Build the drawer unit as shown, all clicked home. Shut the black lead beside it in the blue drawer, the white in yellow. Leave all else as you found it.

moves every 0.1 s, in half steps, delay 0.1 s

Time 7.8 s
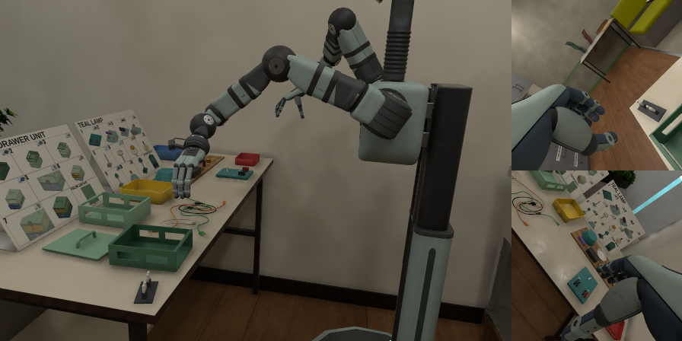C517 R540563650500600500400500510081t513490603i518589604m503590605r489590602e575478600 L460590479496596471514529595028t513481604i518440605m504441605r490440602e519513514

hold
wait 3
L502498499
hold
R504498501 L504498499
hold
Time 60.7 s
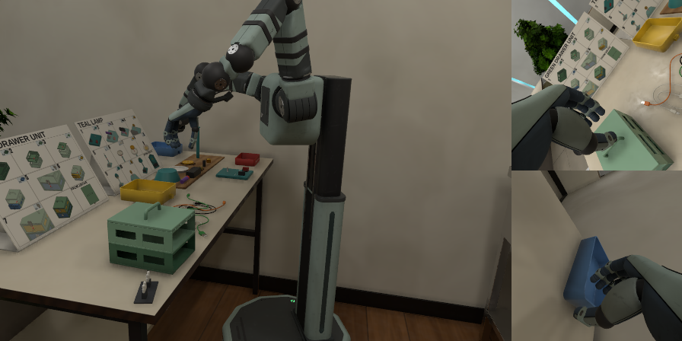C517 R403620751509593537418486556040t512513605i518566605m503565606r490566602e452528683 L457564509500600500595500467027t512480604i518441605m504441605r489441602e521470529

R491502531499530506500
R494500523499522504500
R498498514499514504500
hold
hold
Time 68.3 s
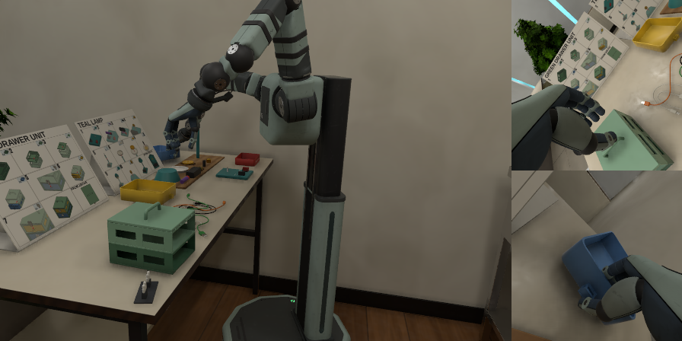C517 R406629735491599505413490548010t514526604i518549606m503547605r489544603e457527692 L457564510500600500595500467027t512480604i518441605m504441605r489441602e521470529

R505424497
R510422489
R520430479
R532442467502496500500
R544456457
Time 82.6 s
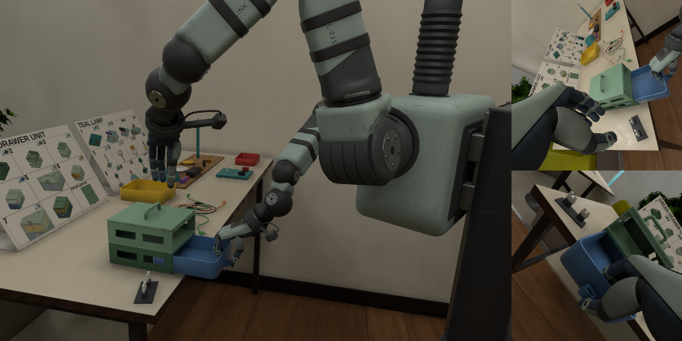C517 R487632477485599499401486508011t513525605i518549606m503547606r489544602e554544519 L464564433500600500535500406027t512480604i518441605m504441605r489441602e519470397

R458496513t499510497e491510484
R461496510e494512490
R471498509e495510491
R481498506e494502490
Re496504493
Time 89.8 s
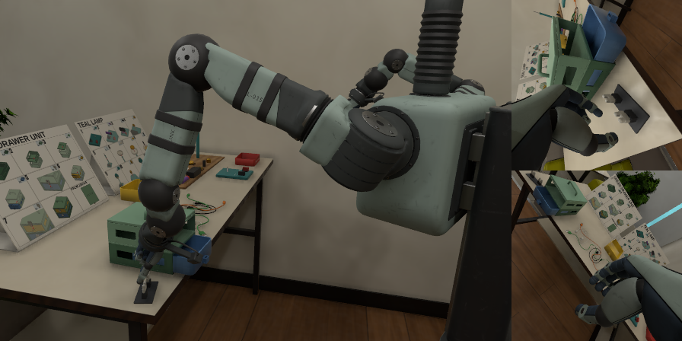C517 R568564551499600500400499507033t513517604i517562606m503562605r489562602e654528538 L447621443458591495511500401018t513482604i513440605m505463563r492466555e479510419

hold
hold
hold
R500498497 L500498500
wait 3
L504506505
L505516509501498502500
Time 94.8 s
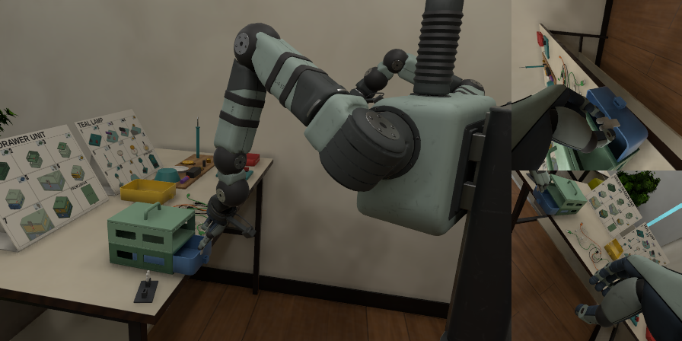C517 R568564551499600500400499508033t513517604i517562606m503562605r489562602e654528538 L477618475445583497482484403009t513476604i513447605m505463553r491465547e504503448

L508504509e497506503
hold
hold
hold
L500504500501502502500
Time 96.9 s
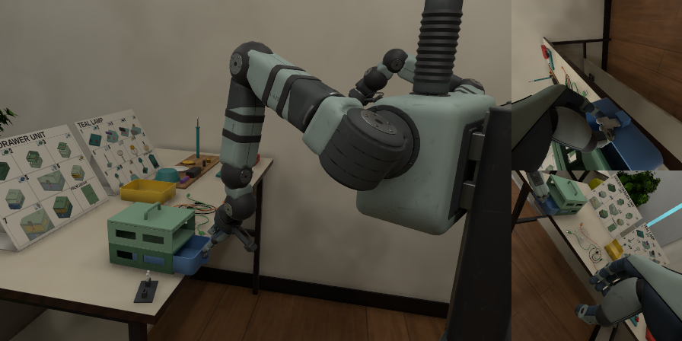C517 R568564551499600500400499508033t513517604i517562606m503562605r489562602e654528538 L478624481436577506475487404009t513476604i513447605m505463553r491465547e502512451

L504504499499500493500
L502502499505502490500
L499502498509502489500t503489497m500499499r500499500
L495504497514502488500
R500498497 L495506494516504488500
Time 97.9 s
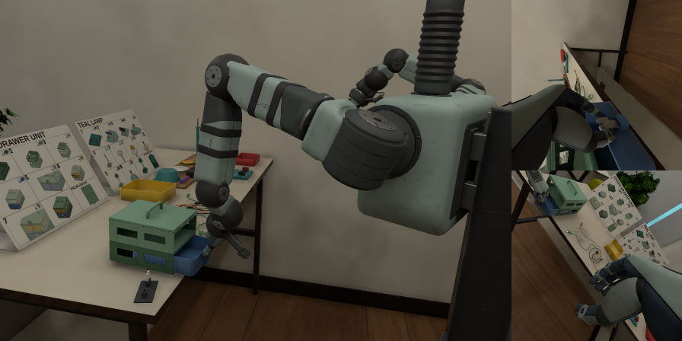C517 R568564551499600500400499508033t513517604i517562606m503562605r489562602e654528538 L478625481449583520471506404010t514477604i513447605m505462552r491464547e491518443

hold
hold
L496500498
L497496500500498503500
L500494503498498504500
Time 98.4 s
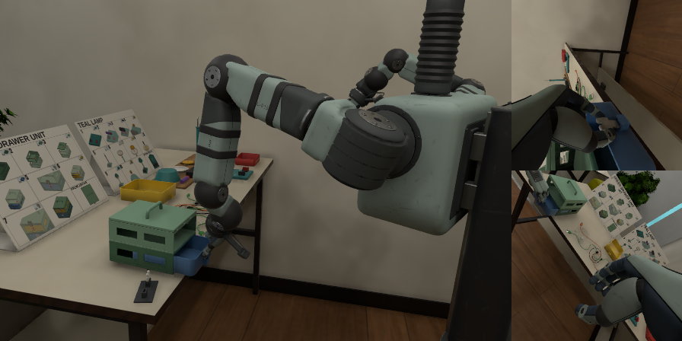C517 R568564551499600500400499508033t513517604i517562606m503562605r489562602e654528538 L478624481449584521472506404010t514477604i513447605m505462552r491464547e491517443

L503494503494498505500
L504494502491498505500
L506494500487496506500
L504496499485496508500
L504496499485498508500
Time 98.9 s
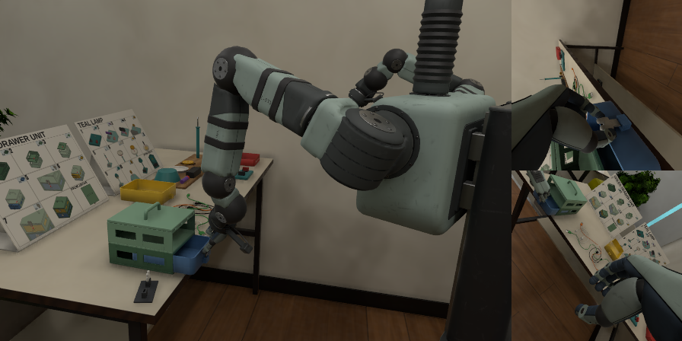C517 R568564551500600500400500508033t513517604i517562606m503562605r489562602e654528538 L478623481445582514473499404010t514477604i513447605m505462552r491464547e496513447

L502498499488498505500t500488497
L500498497493498504500
L500498497
L500498497498500501500
hold
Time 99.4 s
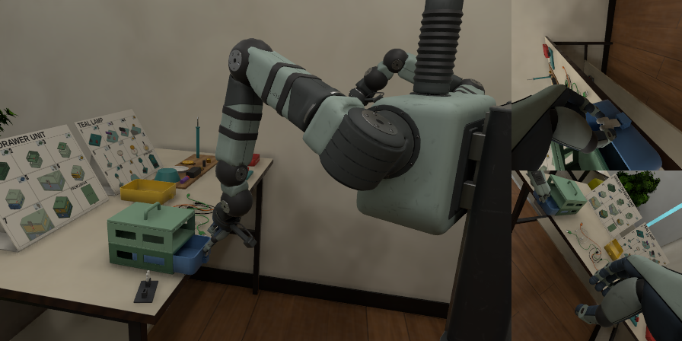C517 R568564551499600500400499508033t513517604i517562606m503562605r489562602e654528538 L479623481441581506475489404010t514477604i513447605m505462552r491464547e502510450

hold
L502502499497504503500e499502498
L500502500494506505500e493504495
L497502500
L497502500498500504500e496502498
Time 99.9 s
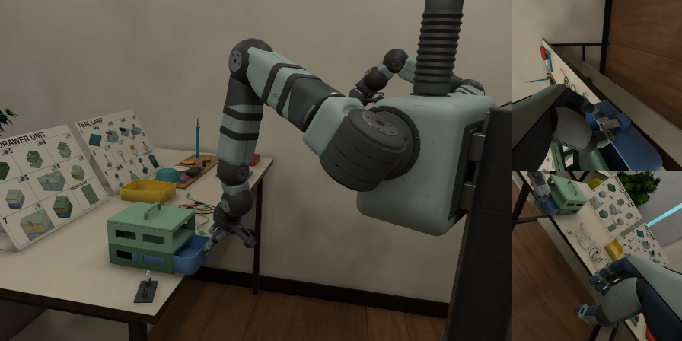C517 R568564551499600500400499508033t513517604i517562606m503562605r489562602e654528538 L479623482440580505473486405010t514477604i513447605m505462552r491464547e501510450

L500504500497500503500e496506498
L502504499498500501500
hold
hold
hold
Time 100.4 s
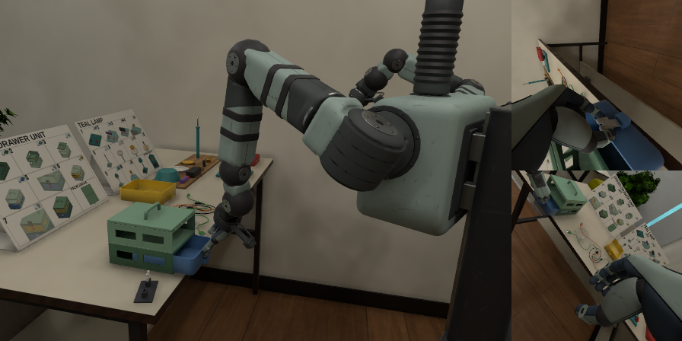C517 R568564551499600500400499508033t513517604i517562606m503562605r489562602e654528538 L478624482438579504473484405010t513477604i513447605m505462552r491464547e500511449

L500500497
L503500497503498500500
L503502497503498497500
L502504496503500497500
L500504497506500495500
L500504497512502492500
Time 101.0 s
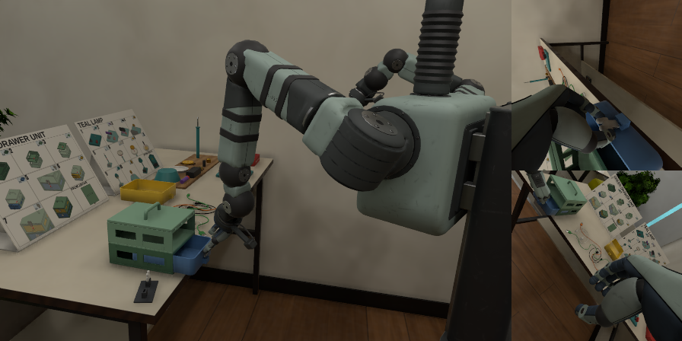C517 R568564551499600500400499508033t513517604i517562606m503562605r489562602e654528538 L479624482439579505474486404010t513477604i513447605m505462552r491464547e500511449

L496504495516504491500
L493506492518504490500
L493508492519502488500
L493508492518502487500
L493506495513502491500
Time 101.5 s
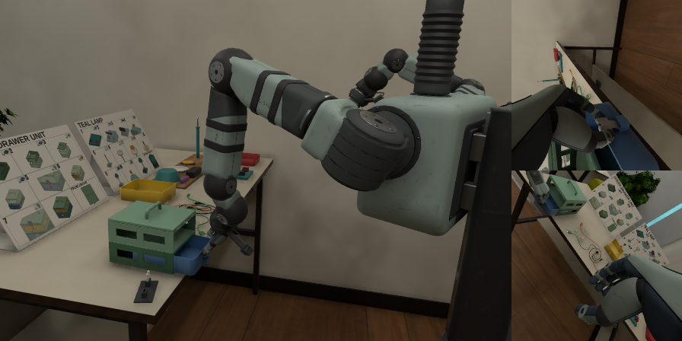C517 R568564551499600500400499508033t513517604i517562606m503562605r489562602e654528538 L478625481447583518472502404010t513477604i513447605m505462552r491464547e489517442

hold
hold
hold
L498500501494500505500
L498496501486498512500
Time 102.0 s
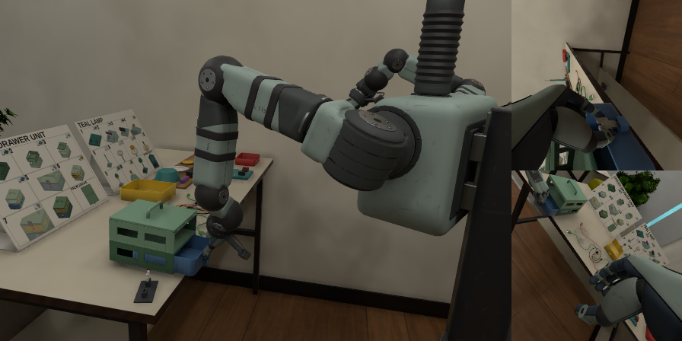C517 R568564551499600500400499508033t513517604i517562606m503562605r489562602e654528538 L478625481449583521472507404010t513477604i513447605m505462552r491464547e488519441

L501492504481498514500
L503492503481498514500
L504496502482498513500
L503498500487496509500
L502500499491498505500
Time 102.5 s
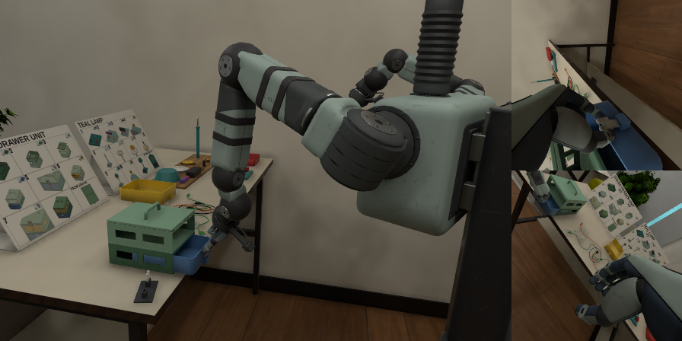C517 R568564551499600500400499508033t513517604i517562606m503562605r489562602e654528538 L478624482440579508473490404010t513477604i513447605m505462552r491464547e498512448

L500500497495498504500
L500500497
L503500497500500500500
L503500497
L503500497
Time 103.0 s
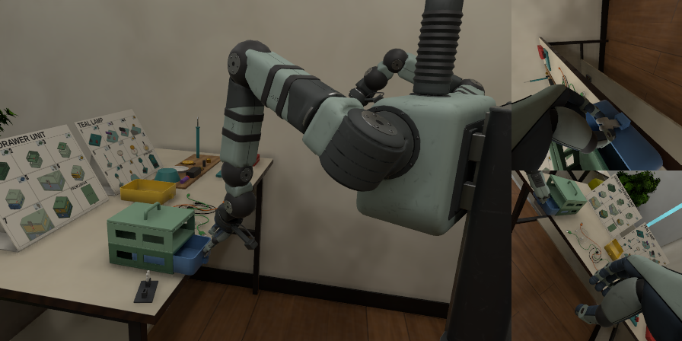C517 R568564551499600500400499508033t513517604i517562606m503562605r489562602e654528538 L479624482438578504475485404010t513477604i513447605m505462552r491464547e501511450

hold
hold
L500500497
hold
hold
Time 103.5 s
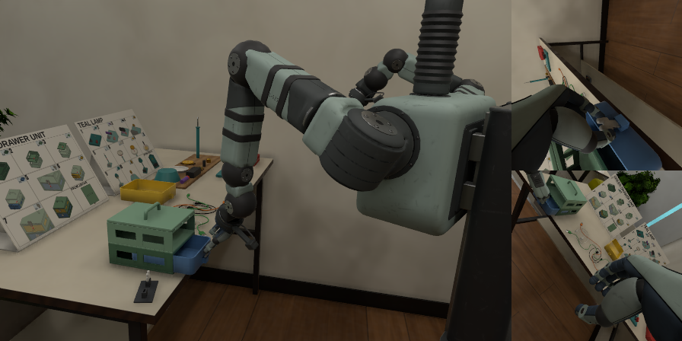C517 R568564551499600500400499508033t513517604i517562606m503562605r489562602e654528538 L479624482438578504475485404010t513477604i513447605m505462552r491464547e501511450

L500500497503500497500
L500502497506502495500
L497504497509502492500
L496504495513502491500
L498504494516502488500
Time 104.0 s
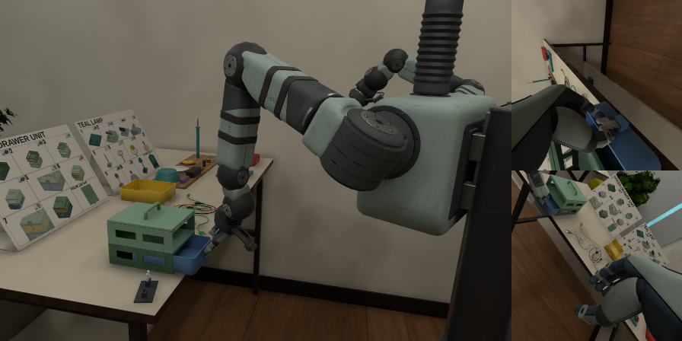C517 R568564551499600500400499508033t513517604i517562606m503562605r489562602e654528538 L479625482441580508473490404010t513477604i513447605m505462552r491464547e497513447

L496502493516504488500
L495504494515504487500
L493504495515502487500
hold
hold
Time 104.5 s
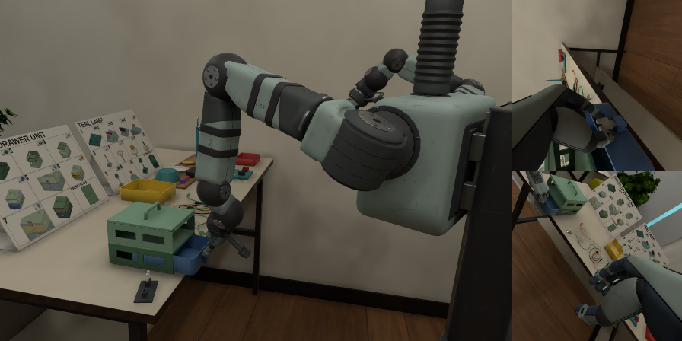C517 R568564551499600500400499508033t513517604i517562606m503562605r489562602e654528538 L478626481449584520471505404010t513477604i513447605m505462552r491464547e489518442

hold
L490500501499500496500
L479500503498500491500
L466500506498500489500
L460500506498500486500
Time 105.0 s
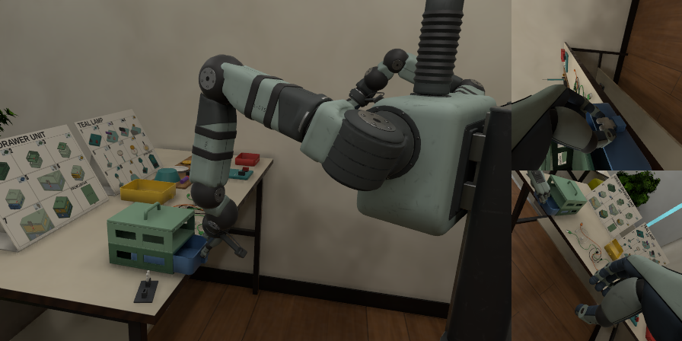C517 R568564551499600500400499508033t513517604i517562606m503562605r489562602e654528538 L476626482453586520472506404010t514477604i513447605m505462552r491464547e488518441

L458500507498500486500
L463500506497500487500
L476504503498500491500
L492506499
L499508498
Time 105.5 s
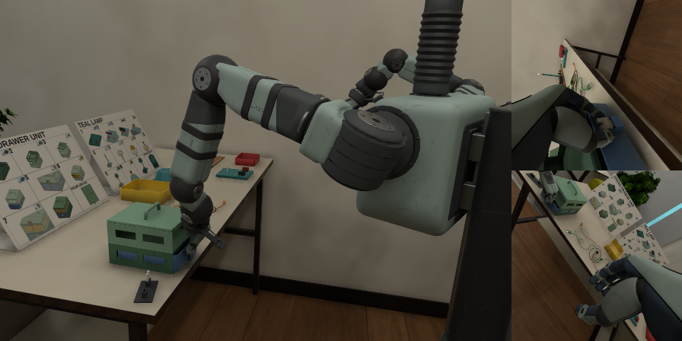C517 R568564551499600500400499508033t513517604i517562606m503562605r489562602e654528538 L467626484463591518472507404010t514477604i513447605m505462552r491464547e486519438

L499510498
L500510497
L499510498
L499506498
L497500497
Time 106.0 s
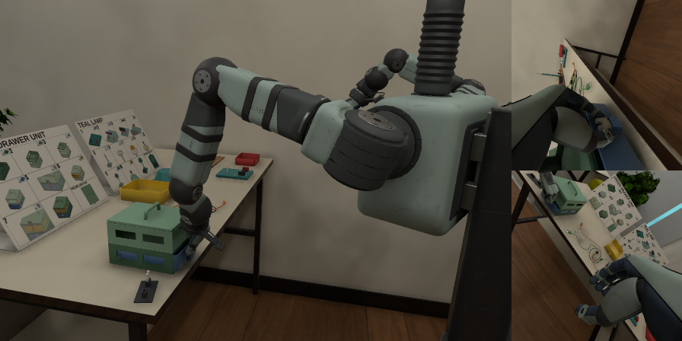C517 R568564551499600500400499508033t513517604i517562606m503562605r489562602e654528538 L467627484463591518472508404010t513477604i513447605m505462552r491464547e486519438

L499496498
L500494497
hold
Lt499491498i501509497
hold
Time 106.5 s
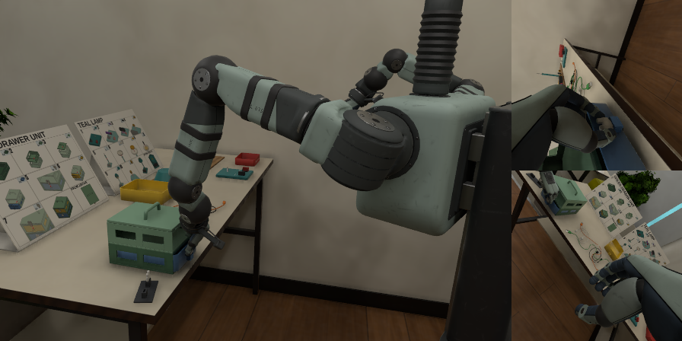C517 R568564551499600500400499508033t513517604i517562606m503562605r489562602e654528538 L467626484463591518472507404010t514477604i513447605m505462552r491464547e486518438

hold
L496498498
L492500499t499494499i501506499
L487502501t499495499i501505499m500501502r500501501
L484504500r500501502
L484504500m500501503
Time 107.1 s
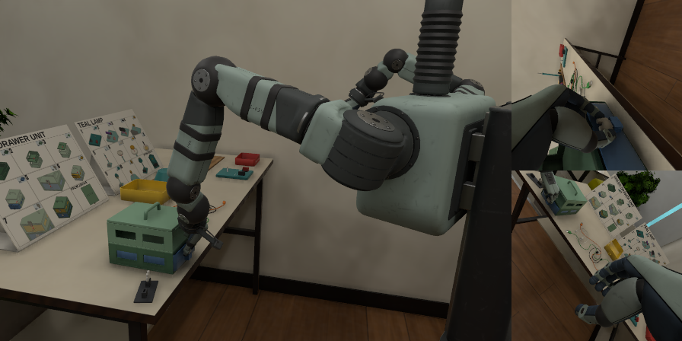C517 R568564551499600500400499508033t513517604i517562606m503562605r489562602e654528538 L465626484463591518472507404010t513477605i513446606m505462553r491464547e485519437

L487504501t499494499i501506498
Lt499493499i501507498m500500501
Lt499492498i501508497m500499499
Lt498491497i501510497r500499499
Lt498490497i501511497m500499498
Lt499492498i501508498m500500499
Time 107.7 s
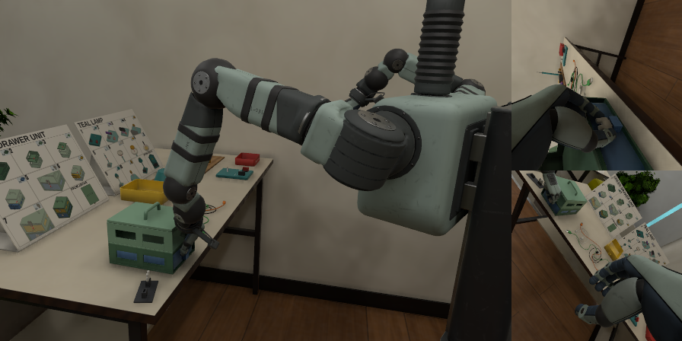C517 R568564551499600500400499508033t513517604i517562606m503562605r489562602e654528538 L464627485463591518472507404010t514477604i513447605m505462554r491464548e485520437

Lt500497500i501503500m500501500r500501500
Lt500500501i500499500r500501501
Lt500501500i500499500m500500501
Lt500501500i500499500
Lt500501500i500498500
Lt500503500i500496500
Lt499506500i500493500m500500502r500501502
Lt498506500i499493500m500502504r500501504
Lt497505500i499494500m500500508r500501505
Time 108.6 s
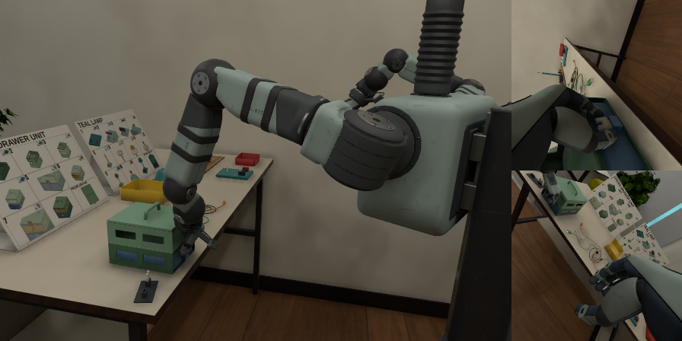C517 R568564551499600500400499508033t513517604i517562606m503562605r489562602e654528538 L463627485463591518472508404016t515480605i513442605m505463554r491465549e485520437

L499502498i499499500m500499508
L514496495t497503499i500501500m500498506r500500503
L533488489t497502499m500499505
L545484487t499499500m500500501
L545484487t501497500m500500499
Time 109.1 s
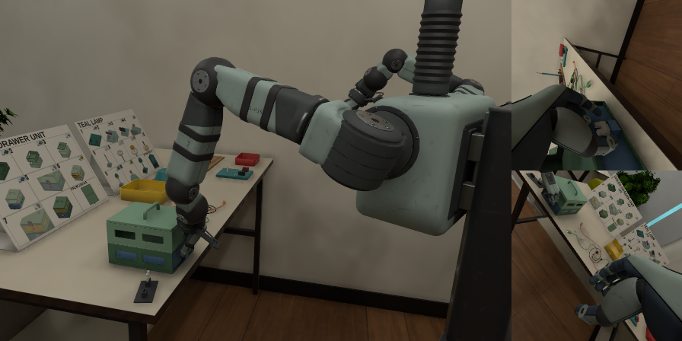C517 R567564551500600500400500508033t513517604i517562606m503562605r489562602e654528538 L466626484463591518472507404023t512486604i513438605m505463564r491466555e486518438

L529490491
Lt501498500
hold
hold
hold
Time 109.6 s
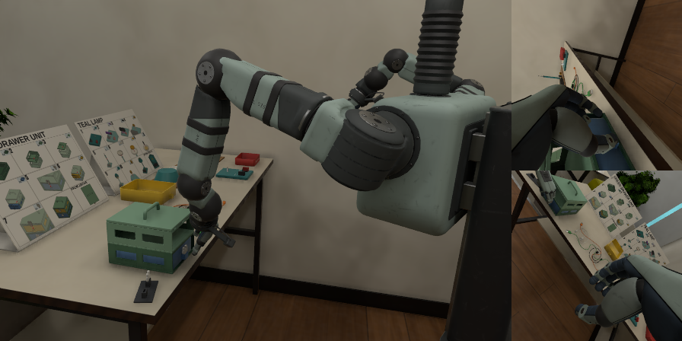C517 R567564551499600500400499508033t513517604i517562606m503562605r489562602e654528538 L472624483463591518472507404020t512483604i513439605m505463563r491466555e487516438

hold
R497504505500502500500t500498500i500502499m500502500r500502500 L502488490499500498500
R489510518500506500500 L500478482499500496500
R481520533501510502500i500501500 L498464470498500494500
R473528548503514503500 L500452457496500490500
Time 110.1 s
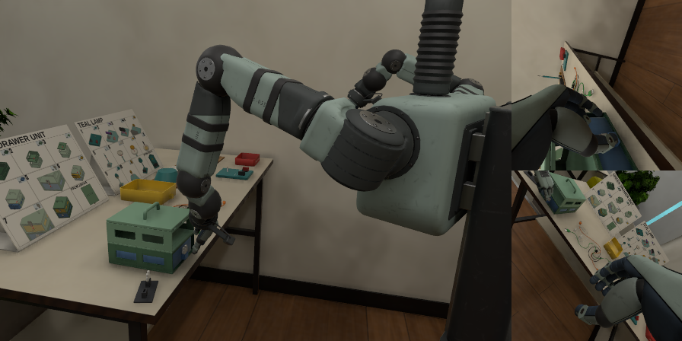C517 R567565553499600500400499509035t512516604i517563605m503563605r489563602e653528538 L472622481464592517472507404019t512483604i513439605m505463563r491466555e488513437

R466536564503516503500 L501434446495498488500
R460544578501520504500 L498420438492498485500
R456548584502522506500 L496414435494500484500
R455550588502524506500 L493412432493500483500
R453550586504524505500 L492412430493498483500
